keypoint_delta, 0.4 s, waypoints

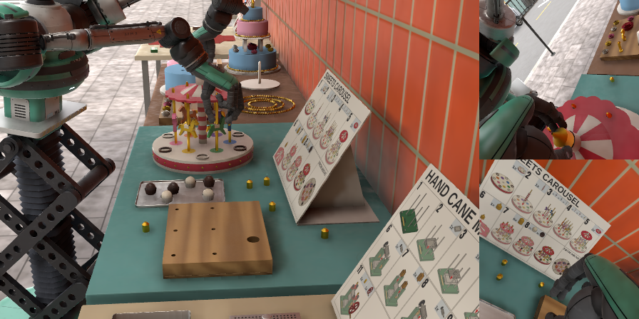R -38 384 1246, 0 100 0, 100 0 -1, 21, tips 13 20 124, 21 55 126, 7 57 125, -10 40 66, -22 39 59. L -112 349 1582, -1 100 1, 83 1 -56, 24, tips 16 -29 124, 24 -66 125, 6 -69 125, -10 -43 56, -22 -42 51. Base. Camera 573, 0 37 93, 100 1 0

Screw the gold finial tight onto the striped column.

R500500500504500500495500500t500500500i500500500m500500500r500500500l501500500 L500499498511501534489500466t499501499i500499500m500497500r500500500l501501500 B500500499
